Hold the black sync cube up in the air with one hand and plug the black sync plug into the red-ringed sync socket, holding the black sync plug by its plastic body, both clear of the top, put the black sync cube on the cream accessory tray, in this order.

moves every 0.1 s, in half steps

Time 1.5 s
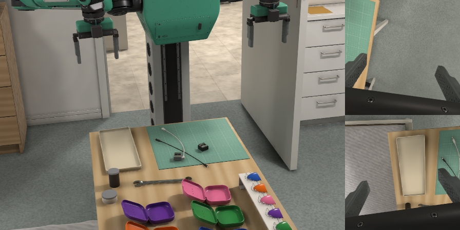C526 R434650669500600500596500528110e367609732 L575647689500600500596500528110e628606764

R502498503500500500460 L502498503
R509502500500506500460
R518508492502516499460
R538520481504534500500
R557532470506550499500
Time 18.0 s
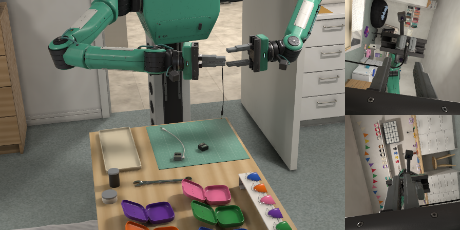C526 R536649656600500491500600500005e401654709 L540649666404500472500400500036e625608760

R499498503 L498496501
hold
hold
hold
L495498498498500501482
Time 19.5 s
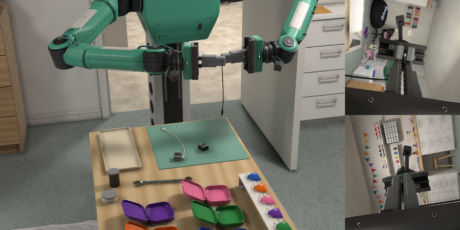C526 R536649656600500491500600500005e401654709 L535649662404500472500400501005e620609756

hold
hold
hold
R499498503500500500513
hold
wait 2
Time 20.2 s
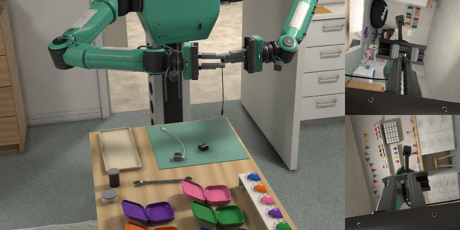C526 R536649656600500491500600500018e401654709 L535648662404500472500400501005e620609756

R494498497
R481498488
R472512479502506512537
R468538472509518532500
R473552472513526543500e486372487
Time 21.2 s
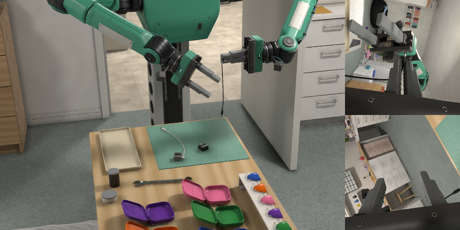C526 R526670647578554467453584526055e407605707 L535649662404500472500400501005e620609756

R479564484523530553500e652360517
R477568483530534557500e650410514
R476574486538536554500e618478497
R476574490541536552500e584536478
R478574494545536551500e568576466
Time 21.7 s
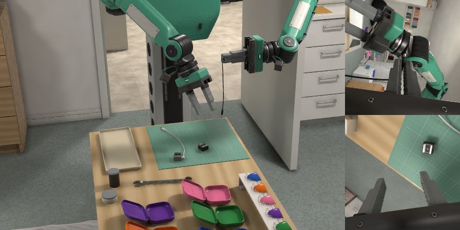C526 R520688642533591474436542564055e438587707 L535649662404500472500400501005e620609756

R479570496544536546500e564598464 L497498502
R481574499543534543500e565616465
R485574502537530537500e564626471
R490564503523518524500e545604482
R495548503e521572488
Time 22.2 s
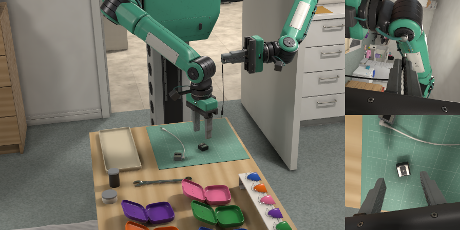C526 R517706641500600500448500585055e452613700 L535649662404500472500400501005e620608756

R498524504e506538494
R498506504500500500500e505522497
hold
R499500503
hold
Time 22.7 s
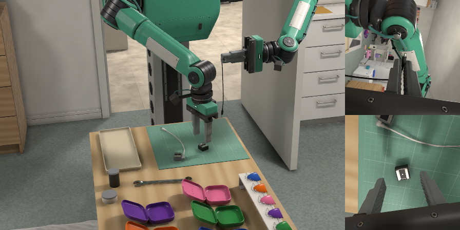C526 R516708641500600500448500585055e451617699 L535649663404500472500400501005e620608756

hold
hold
L499498503
R499500503500500500482
R499510503
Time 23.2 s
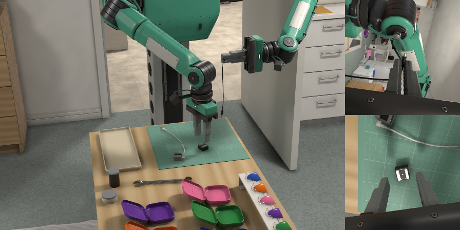C526 R516709641500600500448500585043e451618699 L535649663404500472500400501005e620608756

R499518503500498500500e503530498
R498524501e501538497
R497524499499498498500e502536496
R498526501499496498500
R499524503
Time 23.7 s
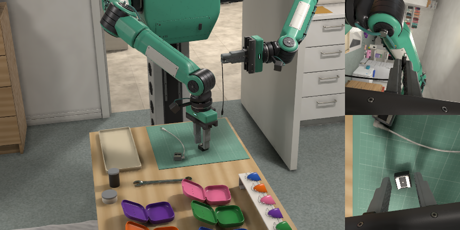C526 R516716641500600500446500584037e451624698 L535649662404500472500400501005e620609756

R502522503
R501516502498498501500
R498506501
hold
hold
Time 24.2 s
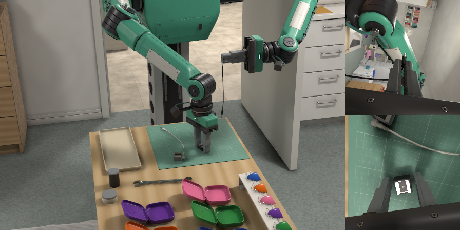C526 R516719641500600499445501584037e452626698 L535649663404500472500400501005e620609756

R499498503500500500463
hold
hold
hold
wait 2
R498482501
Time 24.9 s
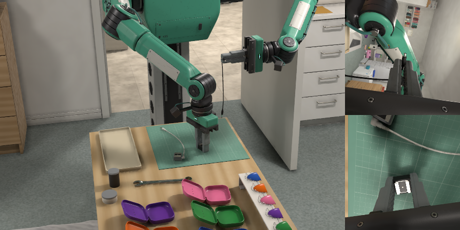C526 R516719641500600499445500584025e452626698 L535649663404500472500400501005e620609756

R499464503
R502440503499496498500
R506422503501488497500
R514408504499472494500
R525404507497456490500
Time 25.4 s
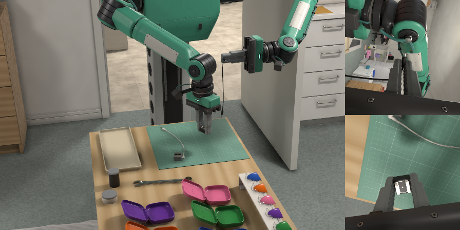C526 R519700642504600499434503575025e449617699 L535649663404500472500400501005e620609756

R532400507494446490500
R536402507496440489500
R536402507496438489500
R536402507495440487500
R535400510495440487500
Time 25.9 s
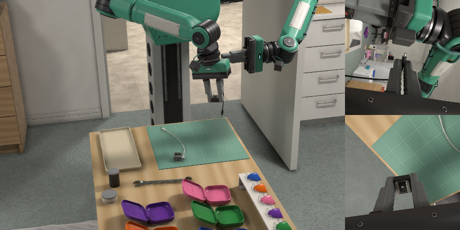C526 R529674643515599499405515529025e447608700 L535649662404500472500400501005e620609756

R535400510495440487500
R535400510495438487500
R534406511495440487500
R526426517494450490500
R518450527496462493500
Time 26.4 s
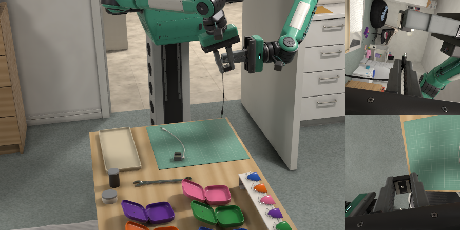C526 R537652646524597505406525478025e451603702 L535649663404500472500400501005e620609756

R506480531498480497500e499490503
R498500529
R496504518
R498502508502500499500
hold
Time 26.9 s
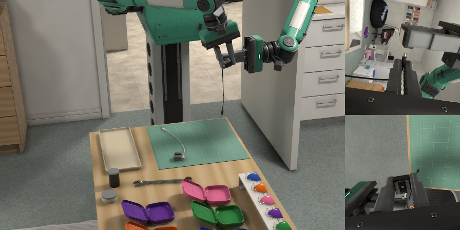C526 R538651650525597506407526473025e448601702 L535649663404500472500400501005e620609756

hold
hold
hold
R497498502
hold
R497498502
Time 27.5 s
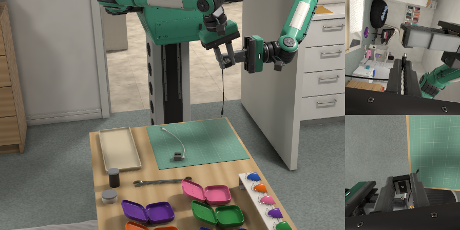C526 R537651650525597506407526473025e448601702 L535649663404500472500400501005e620609756

hold
hold
hold
L499498498
L500498496
L502498495
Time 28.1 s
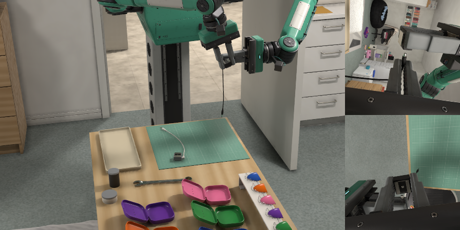C526 R537651650525597506407526473025e448601702 L535649662404500472500400501005e620609756

L502498496
hold
L498498501
hold
hold
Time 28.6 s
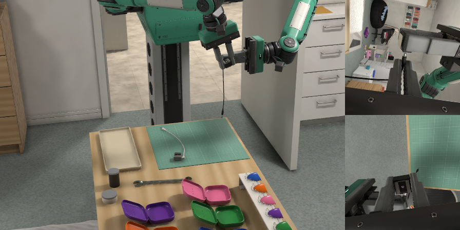C526 R537651650525597506407526473025e448601702 L536649661404500472500400501005e619609755

hold
hold
L501498502
L502498499
L502498496
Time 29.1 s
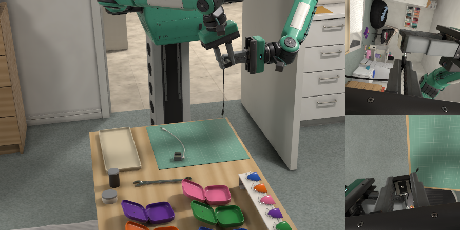C526 R537651650525597506407526473025e448601702 L536649661404500472500400501005e619609755

L502498495
L501498490
L503498489
L504498486
L504498486
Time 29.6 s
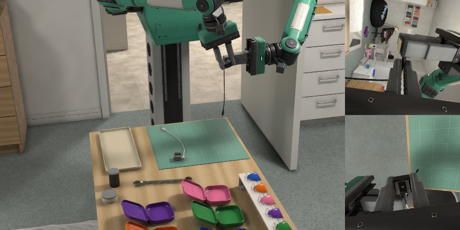C526 R537651649526597506407526473025e448601702 L536649658404500473500400501005e617610754

L504498491
hold
L502498499
L502498503
L501498506
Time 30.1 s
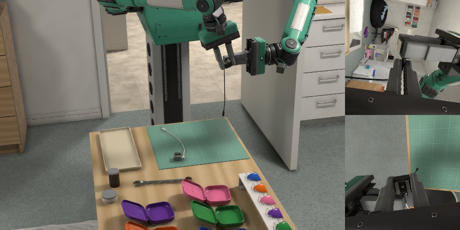C526 R537651649526597506407526473025e448601702 L536649658404500473500400501005e617610754

L499498507
L498498505
hold
hold
L498498504498500501513
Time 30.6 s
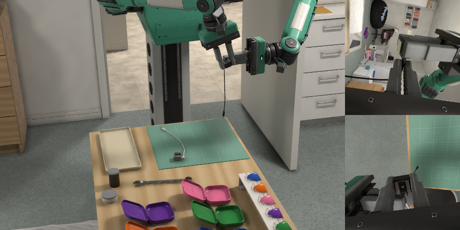C526 R537651650525596507407526473025e448601702 L536649659404500472500400501005e618610754

hold
L499498503500500500500
hold
L505498504
L513498511
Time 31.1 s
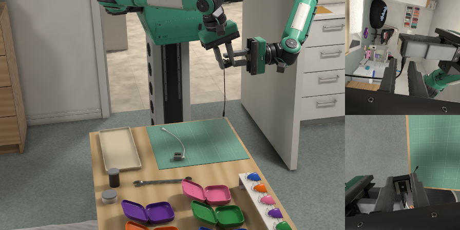C526 R537651650525596506407526473025e448601702 L537649659404500472500400501018e619610754

L530498520
L545498527
R490496503498498501500 L558498529500500500532
R472498507 L569498528
R443498509499496503500 L561498523
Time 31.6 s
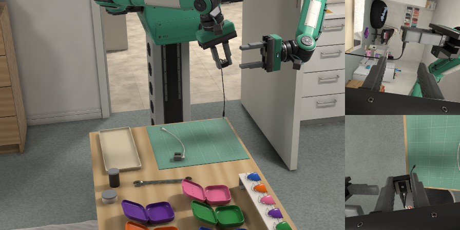C526 R533651651525597506408525472025e445601702 L552649665404500471500400501050e626608761

R415500512499494503500 L541496516
R394498512499492503500 L521498509
R383498513500492504500 L507498505
R384500515499492507500
R387500516498492505500e411498518
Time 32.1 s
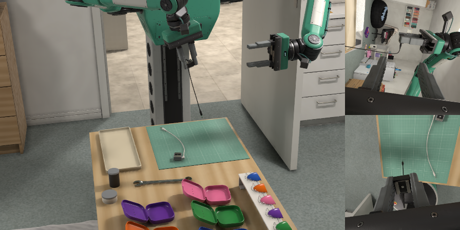C526 R508651654521598506409522466025e421600704 L556649667404500472500400501050e629608764

R387498516498492505500e413500522
R386498514498492505500e417504524 Le500512496
R384500515498492505500e419508527
R386500514500492504500e424510529
R386500514501492506500e426512532
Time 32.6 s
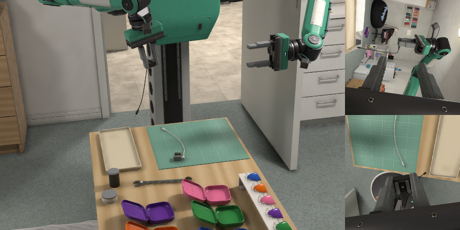C526 R475652658516598506411517458025e396600713 L556649667404500472500400501050e630609764

R389498515498492505500e430512535
R397512505497490506500e442518531
R416538486497488506500e467524514
R449562462498488508500
R483580445498490508500
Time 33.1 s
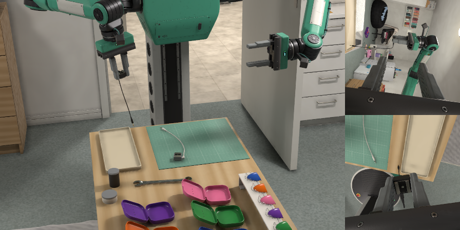C526 R454662654510599506415511449025e383606719 L556649667404500472500400501050e630609764

R504590438497490506500
R510590437494490506500
R508588438494490506500
R509588440494490506500e561538461
R510590437494490506500e566542463
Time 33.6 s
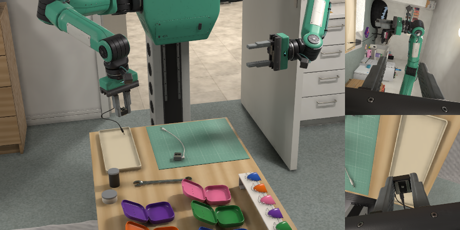C526 R455686637504600504419505441025e395615709 L556649667404500472500400501050e630609764

R512590436494490506500e572546464
R509590440496490505500e574554468
R509586447495492503500e571556471
R506576462495494503500
R505556481
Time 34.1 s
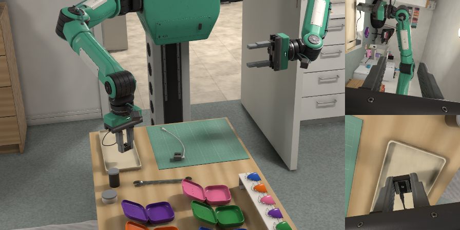C526 R456709623500600502424501435025e412627702 L556649667404500472500400501050e630609764

R503532498
R502510503
hold
R501498502
hold
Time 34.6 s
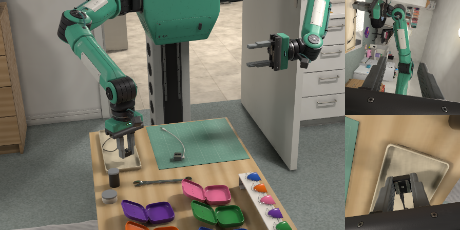C526 R457712623500600501424500435025e413630701 L556649667404500472500400501050e630609764

hold
hold
hold
hold
hold
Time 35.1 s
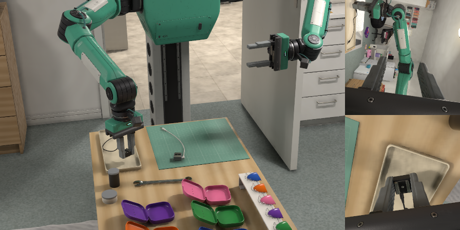C526 R457712623500600501424500435025e413630701 L556649667404500472500400501050e630609764

hold
hold
hold
hold
hold
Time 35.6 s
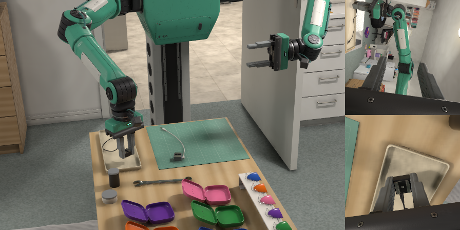C526 R457712623500600501424500435025e413630701 L556649667404500472500400501050e630609764

hold
hold
hold
hold
hold
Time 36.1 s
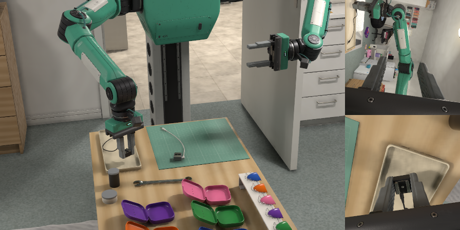C526 R457712623500600501424500435025e413630701 L556649667404500472500400501050e630609764

hold
hold
hold
R499508503
R499518503
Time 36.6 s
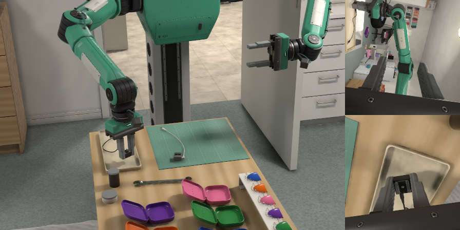C526 R457713623500600501424500435025e413630701 L556649667404500472500400501050e630609764

R501524502
R501524502
R500520504
R500512504
hold
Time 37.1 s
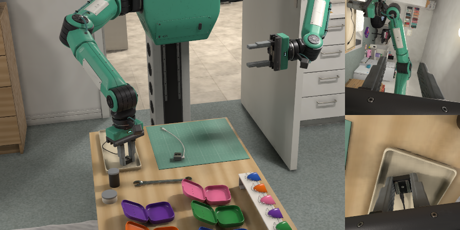C526 R457719623500600501424500435025e414634701 L556649667404500472500400501050e630609764

R501500502
hold
hold
hold
R499500503500500500511
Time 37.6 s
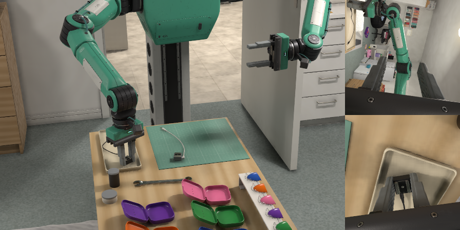C526 R457719623500600501424500435025e415634701 L556649667404500472500400501050e630609764

hold
hold
hold
R499488503
R499476503
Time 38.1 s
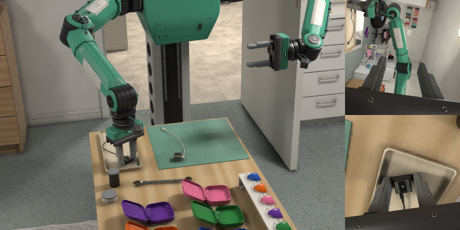C526 R457718623500600501424500435036e414634701 L556649667404500472500400501050e630609764

R501452502500500500534
R501426502
R499408503
R498402504
R499416503
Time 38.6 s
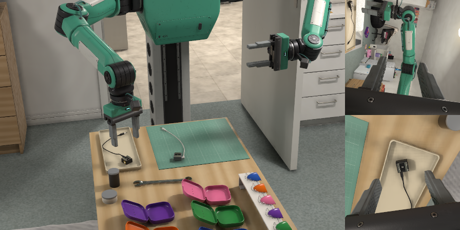C526 R457697623500600501424500435070e411624702 L556649667404500472500400501050e630609764

R502442503
R502468503
R501484502
hold
R499498503
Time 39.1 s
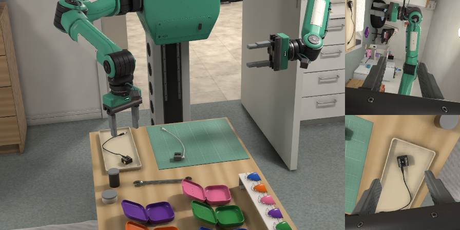C526 R457691623500600501424501435070e411621703 L556649667404500472500400501050e630609764

hold
hold
hold
R502498503
hold
